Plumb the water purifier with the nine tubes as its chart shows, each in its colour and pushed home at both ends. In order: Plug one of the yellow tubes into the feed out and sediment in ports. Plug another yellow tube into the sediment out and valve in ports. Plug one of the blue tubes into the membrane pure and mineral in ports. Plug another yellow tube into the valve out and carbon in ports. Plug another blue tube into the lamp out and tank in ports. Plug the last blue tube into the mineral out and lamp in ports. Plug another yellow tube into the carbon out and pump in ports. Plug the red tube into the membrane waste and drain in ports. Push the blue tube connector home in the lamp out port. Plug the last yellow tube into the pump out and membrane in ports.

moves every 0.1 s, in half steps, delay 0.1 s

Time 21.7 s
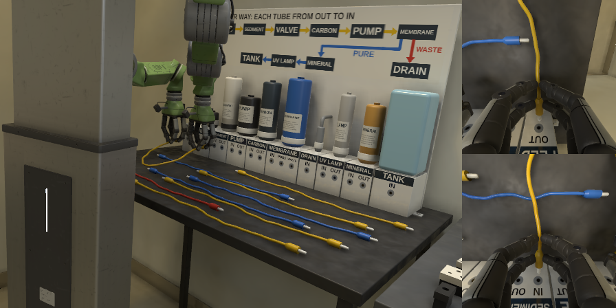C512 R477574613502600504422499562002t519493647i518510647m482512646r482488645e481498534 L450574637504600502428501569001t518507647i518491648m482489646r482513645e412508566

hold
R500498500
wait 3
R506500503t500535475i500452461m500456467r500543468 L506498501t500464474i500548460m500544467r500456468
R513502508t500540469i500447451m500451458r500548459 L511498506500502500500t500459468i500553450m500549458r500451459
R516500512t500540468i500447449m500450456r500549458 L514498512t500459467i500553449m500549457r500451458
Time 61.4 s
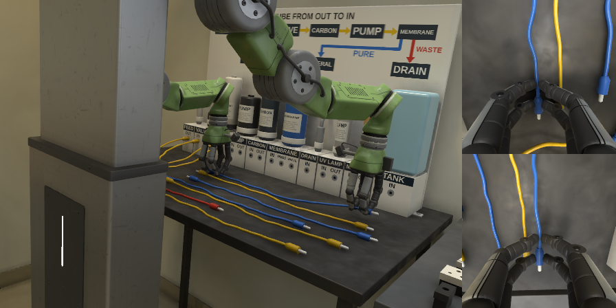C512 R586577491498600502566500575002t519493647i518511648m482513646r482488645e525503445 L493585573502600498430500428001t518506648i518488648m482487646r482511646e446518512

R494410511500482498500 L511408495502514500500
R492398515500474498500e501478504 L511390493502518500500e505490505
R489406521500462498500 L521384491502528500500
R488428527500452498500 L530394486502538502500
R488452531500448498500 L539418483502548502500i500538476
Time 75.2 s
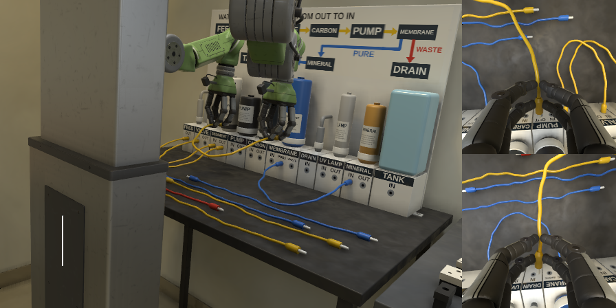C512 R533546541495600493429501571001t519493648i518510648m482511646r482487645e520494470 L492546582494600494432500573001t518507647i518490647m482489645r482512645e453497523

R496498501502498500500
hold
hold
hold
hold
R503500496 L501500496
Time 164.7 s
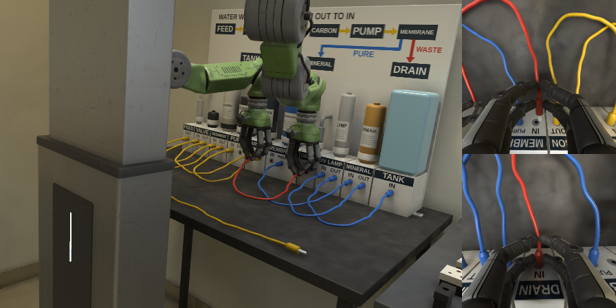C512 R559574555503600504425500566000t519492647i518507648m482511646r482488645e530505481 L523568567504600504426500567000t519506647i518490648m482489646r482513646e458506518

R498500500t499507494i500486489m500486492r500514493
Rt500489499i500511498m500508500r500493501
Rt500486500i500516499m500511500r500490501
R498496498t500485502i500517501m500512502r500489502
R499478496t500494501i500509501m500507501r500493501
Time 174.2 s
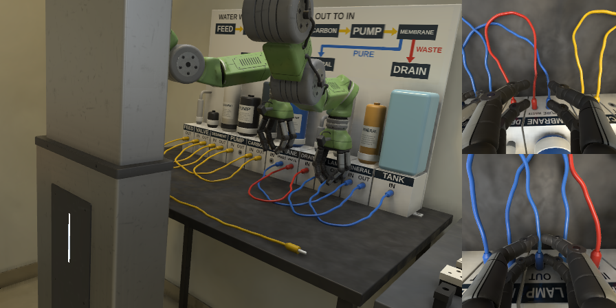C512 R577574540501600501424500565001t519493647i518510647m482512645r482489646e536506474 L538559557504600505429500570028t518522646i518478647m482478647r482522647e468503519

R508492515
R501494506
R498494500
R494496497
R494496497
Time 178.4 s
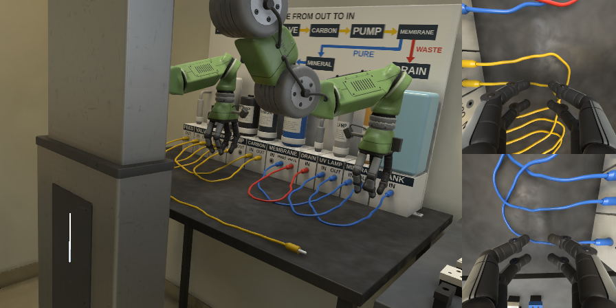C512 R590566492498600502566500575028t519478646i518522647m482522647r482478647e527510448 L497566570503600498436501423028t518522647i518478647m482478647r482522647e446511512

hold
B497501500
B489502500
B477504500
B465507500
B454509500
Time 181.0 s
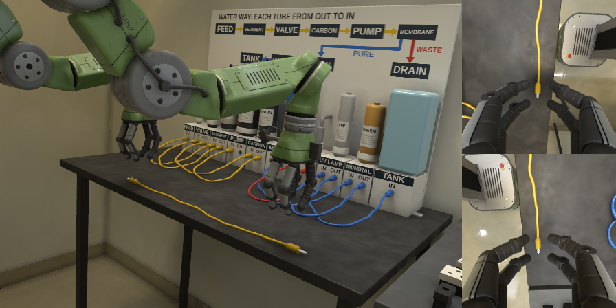C512 R534565448498600502566500575028t519478646i518522647m482522647r482478647e471510405 L442566526503600499436501423028t518522646i518478647m482478647r482522647e391511469

hold
R499514496 L498514498
R497530494 L496530497
R497548494 L498546498500502500500
R501554494500498500500 L500554500
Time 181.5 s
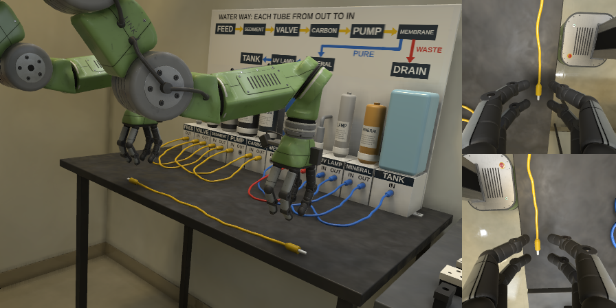C512 R534569448498600502566500575028t519478646i518522647m482522647r482478647e471511405 L442570526503600498436500423028t518522647i518478647m482478647r482522647e391511469

R503552494 L500552502
R501544494 L500544502
R499532496 L500532500
R497522495 L498520498500502500500
R498510498 L498508498
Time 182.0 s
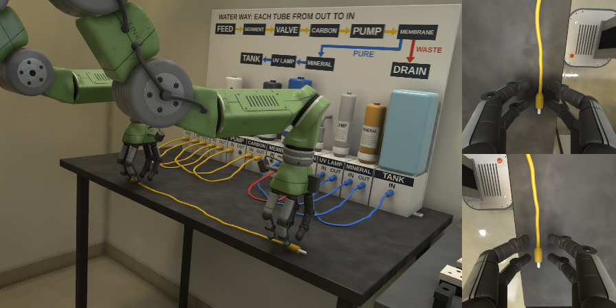C512 R535582447497600501565501576028t519478646i518522647m482522647r482478647e471513404 L442582527502600498435500424028t518522647i518478647m482478647r482522647e391514469

hold
hold
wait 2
R498496500 L498498498
R498494500 L498494498
R498494500
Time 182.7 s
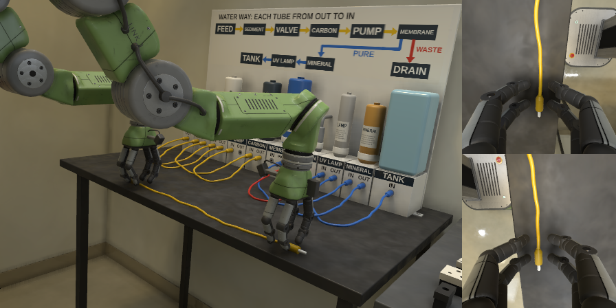C512 R535583447498600501565500576028t519478646i518522647m482522647r482478647e471513404 L442583527502600498434500425028t518522647i518478647m482478647r482522647e391514469

hold
hold
R499508496502498500500i500498500m500499500r500501500 L498508500t500499500i500501500m500502500r500498500
R499518494t500504500i500494500m500495500r500505500 L498518498t500495500i500505500m500506500r500494500
R499516496m500495500 L496518497
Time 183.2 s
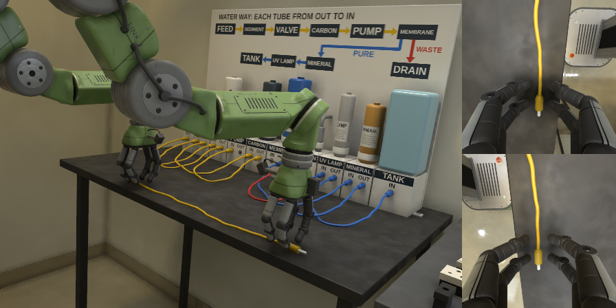C512 R535583447498600502565500576028t519478646i518522647m482522647r482478647e471513404 L442583527502600498434500425028t518522646i518478647m482478647r482522647e391514469

R498510498t500504500i500494500m500495500r500505500 L498510498t500495500i500505500m500506500r500494500
Rt500504500i500494500m500495500r500505500 Lt500495500i500505500m500505500r500495500
Rt500504500i500494500m500495500 Lt500495500i500505500m500505500r500495500
Rt500504500i500494500m500495500r500505500 Lt500495500i500505500m500505500r500495500
Rt500504500i500494499m500495500r500504500 Lt500495500i500505500m500501500r500499500
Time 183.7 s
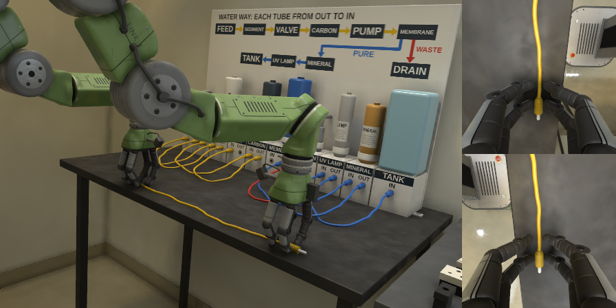C512 R535585447498600502565499576012t519485646i518513647m482515647r482485646e471513404 L442585526502600498434500425012t518513647i518485647m482485647r482515647e391514469

Rt500504500i500494499m500499500r500499500 Lt500495500i500505500
Rt500504500i500494500r500499500 Lt500495500i500505500
Rt500504500i500495500m500501500 Lt500495500i500506500
Rt500505500i500493499 Lt500494499i500507499
Rt500506499i500493499 Lt500498499i500505499
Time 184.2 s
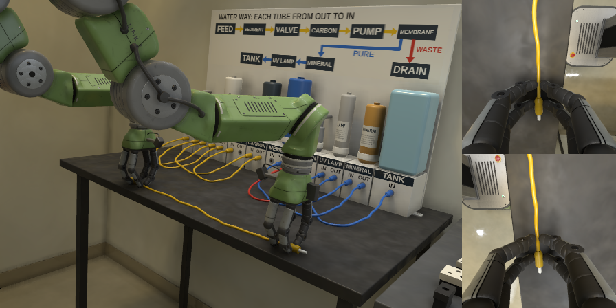C512 R535585447498600503565499576003t519489647i518507648m482514647r482485646e471514404 L442585527502600498434500425002t518508648i518490648m482486647r482515647e391514469

Rt500507497i500490496m500493498r500507498 L496508497500500500500t500488495i500516493m500514495r500486495
Rt500516492i500477487m500478491r500521491 Lt500479489i500528484m500527487r500474487
Rt500525486i500465477m500468482r500532483 Lt500473483i500537475m500535479r500465479
R496506497t500527484i500462474m500466479r500534480
R494502497498498500500 L498502498r500467480
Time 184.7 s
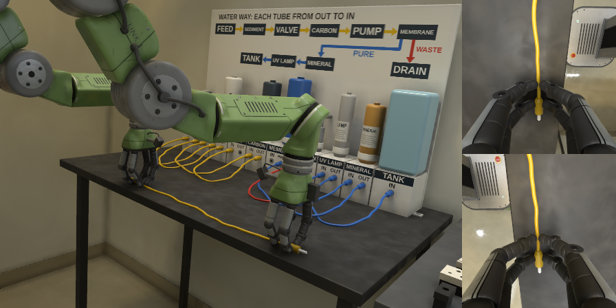C512 R535585447498600503565499576001t519490647i518507648m482511646r482487646e471514404 L442585527503600499434501425001t518507647i518491648m482488646r482512646e391514469

R490478503498494500500m500467480 L499476496500504500500
R484448512500488502500 L503444496500512500500
R479416521500482500500 L508408497500522500500
R470404528500476502500 L511396495498532500500
R460412543500464502500 L515410496498542500500m500533480
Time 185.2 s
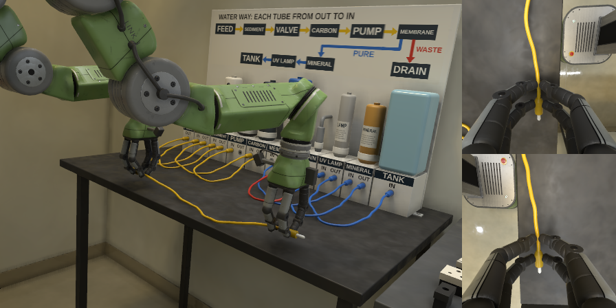C512 R532575449498600502558499581001t519490647i518507648m482511646r482487646e470512404 L443575526503600498428501430001t518507647i518491648m482488646r482512646e391513469

R450432558500454502500 L521438497498552500500
R442454567501448504500 L522462499496556501500
R442470571501446504500 L522474499496556501500
R442482569501446504500 L523482497498556500500
R440488567501446504500 L523488495498556498500
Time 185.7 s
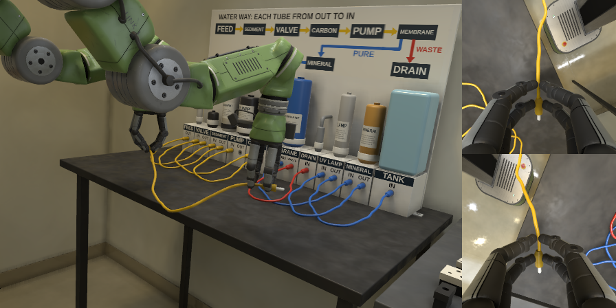C512 R521560462496600502526500597001t519490647i518507648m482511646r482487646e470508408 L448560526502600495407500464001t518507647i518491648m482488646r482512646e395507473

R438490566501446504500e506500533 L521492495496556497500
R438492566502446502500e505502539 L521494495496556499500e518482513
R440496567502446502500 L523496495498556500500e518480513
R442496569501446504500 L523496495498556498500
R440496569501446504500 L523496495498554498500
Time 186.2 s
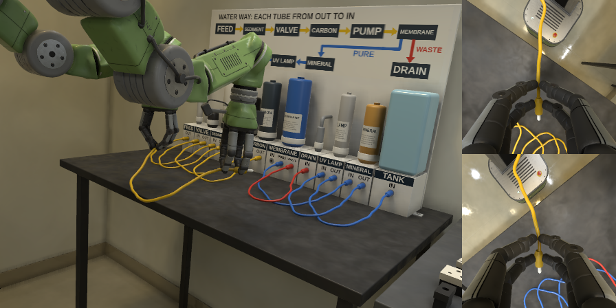C512 R504557482494600499472499596001t519490647i518507648m482511646r482487646e470507417 L455557525499600493402501520001t518507647i518491648m482488646r482512646e400503476

R443494565502448502500 L521496497498554498500
R448496555502454502500 L519496496498548498500
R458496545502464502500 L515496496498538500500
R469496532502474502500 L511496495500528500500
R479496521502482502500 L506496497500520500500
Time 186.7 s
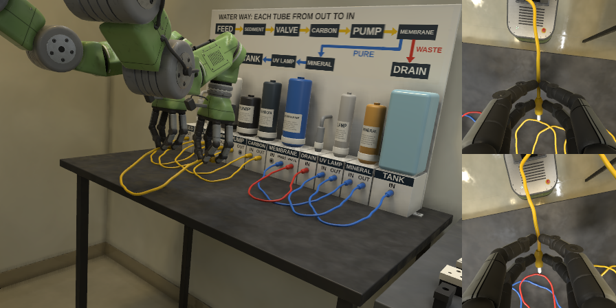C512 R490557498492600496434498575001t519490647i518507648m482511646r482487646e470504428 L460557524497600492421503561001t518507647i518491648m482488646r482512646e404500478

R489498509502490500500 L503498496
R496498501502496500500
L498500498500500500500
hold
L500498498
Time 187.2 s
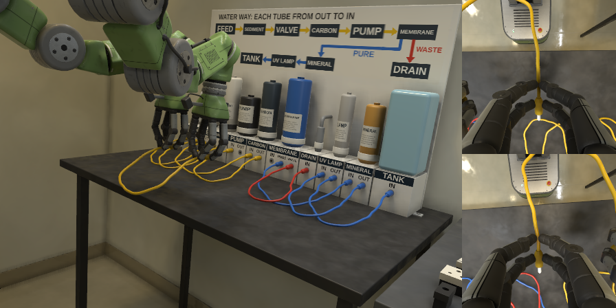C512 R487556502492600496427497568001t519490647i518507648m482511646r482487646e469504431 L461556524496600492427503568000t518507647i518491648m482488646r482512646e405500479

L500498498
L500498498
R501500496 L501498496
hold
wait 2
B502500500
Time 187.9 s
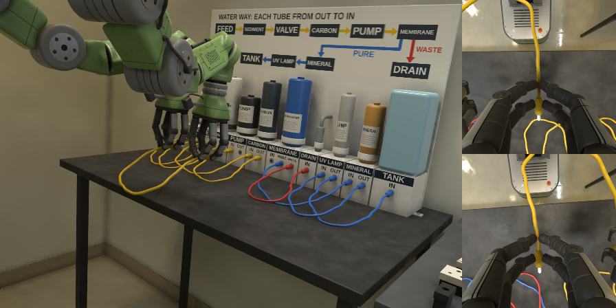C512 R487556501492600496427497569001t519490647i518507648m482511646r482487646e470504431 L462556524496600492427502568000t518507647i518491648m482488646r482512646e405500479

B507502500
B516503500
B525505500
B533506501
B540508501
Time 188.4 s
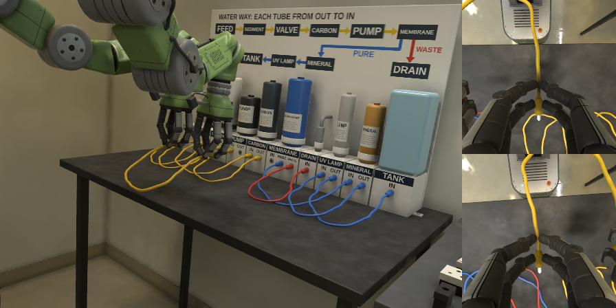C512 R491556507492600496427497569001t519490647i518507648m482511646r482487646e473504436 L465556529496600492427502568000t518507647i518491647m482488646r482512646e408500484

B546509501
B550510500
B552511501
B553511501
B554511501
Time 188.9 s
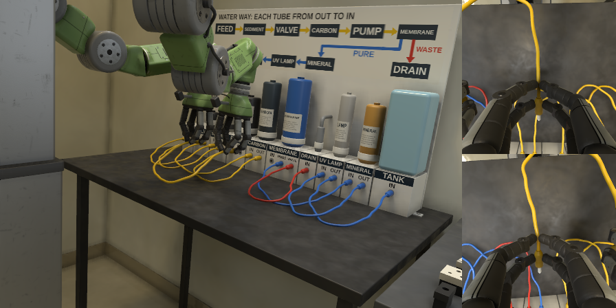C512 R504556531492600496427497568001t519490647i518507648m482511646r482487646e485504458 L478556553496600492426502568000t518507647i518491647m482488646r482512646e420500506

B553510500
B549510501
B545509501
B539508501
B533506500
